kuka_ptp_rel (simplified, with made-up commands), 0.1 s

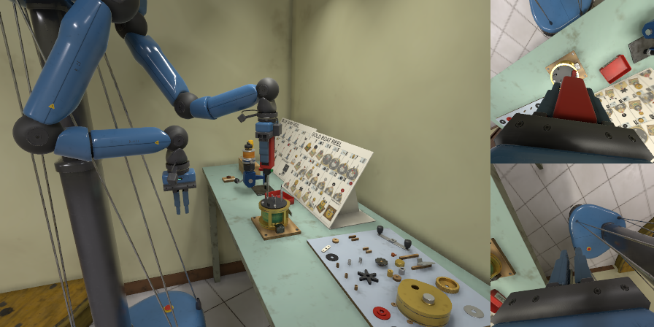R joints -14 -40 127 0 -87 -74, 187 -189 131, 0 0 -100, -100 4 0, 14. L joints -40 31 75 0 -107 0, 488 -129 252, -1 0 -100, 65 76 0, 46. Torso joints 845. Base. Camera 166 -1036 527, 25 92 -30, 96 -27 -3

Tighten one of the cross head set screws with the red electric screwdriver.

R: PTP_REL {A1 0.11, A2 0.09, A3 -0.03, A4 0.01, A5 -0.09, A6 -0.11}
L: PTP_REL {A1 0.03, A2 0.09, A3 -0.17, A4 0.02, A5 0.06, A6 -0.03}
L: GRIP(36.3)
